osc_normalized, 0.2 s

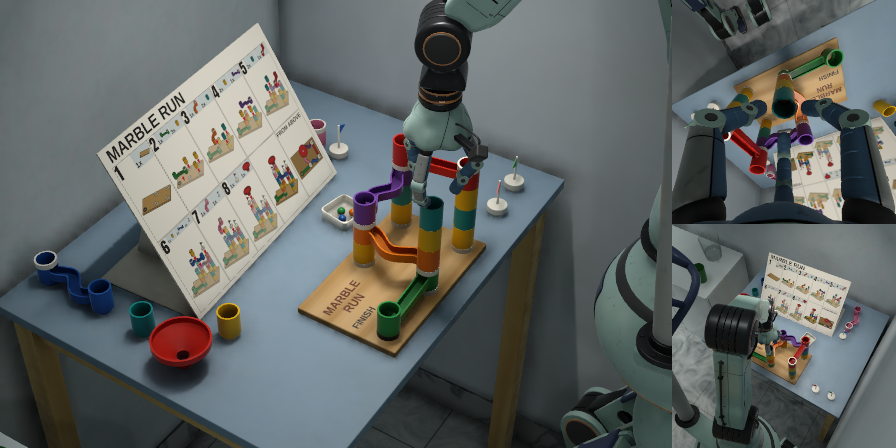R 303 136 214, 1 0 -100, 77 64 1, 45, tips 0 -31 146, 26 15 146, -26 15 146. Base. Camera -347 1207 1202, 47 -60 -65, -80 -61 -1

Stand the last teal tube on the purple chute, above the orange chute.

[0.000, 0.003, 0.013, 0.000, 0.000, 0.000, 0.34, 0.000, 0.000, 0.000, 0.000, 0.000, 0.000, -0.006, 0.004, 0.004, 0.000, 0.000, 0.000]
